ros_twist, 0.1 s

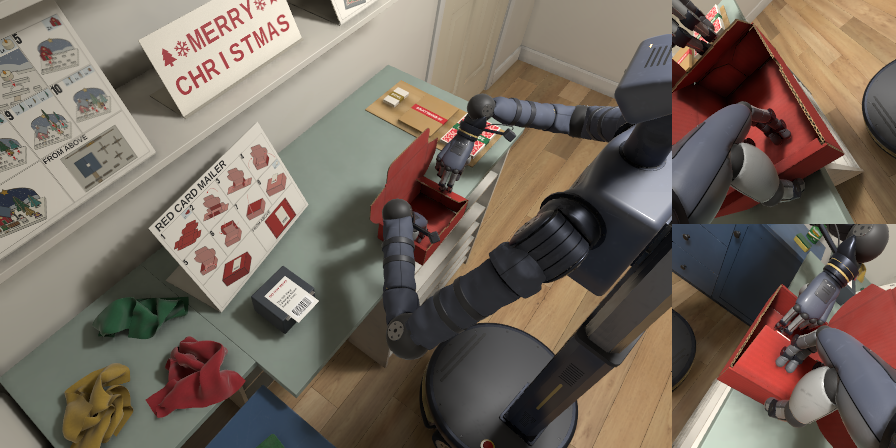R 428 -52 969, 0 0 -100, -14 99 0, 40, tips 15 19 125, 23 73 125, 6 74 125, -10 40 66, -21 39 60. L 401 142 881, -1 12 -99, -13 98 12, 50, tips 15 -14 124, 24 -80 125, 7 -79 125, -10 -40 66, -21 -39 60. Base. Camera -45 852 2033, 44 -42 -79, -69 -73 0

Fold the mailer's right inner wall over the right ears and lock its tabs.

right_twist: {linear: {x: -0.004, y: 0.029, z: -0.040}, angular: {x: 0.00, y: 0.00, z: 0.00}}
right_gripper: {position: 0.044}
right_thumb: {thumb_x: 0.000, thumb_y: 0.000, thumb_z: 0.000}
right_index: {index_x: 0.000, index_y: 0.000, index_z: 0.000}
right_middle: {middle_x: 0.000, middle_y: 0.000, middle_z: 0.000}
right_ring: {ring_x: 0.000, ring_y: 0.000, ring_z: 0.000}
right_little: {little_x: 0.000, little_y: 0.000, little_z: 0.000}
left_twist: {linear: {x: 0.000, y: 0.000, z: 0.000}, angular: {x: 0.00, y: 0.00, z: 0.00}}
left_gripper: {position: 0.035}
left_thumb: {thumb_x: 0.000, thumb_y: 0.000, thumb_z: 0.000}
left_index: {index_x: 0.000, index_y: 0.000, index_z: 0.000}
left_middle: {middle_x: 0.000, middle_y: 0.000, middle_z: 0.000}
left_ring: {ring_x: 0.000, ring_y: 0.000, ring_z: 0.000}
left_little: {little_x: 0.000, little_y: 0.000, little_z: 0.000}
cmd_vel: {linear: {x: 0.000, y: 0.000}, angular: {z: 0.00}}
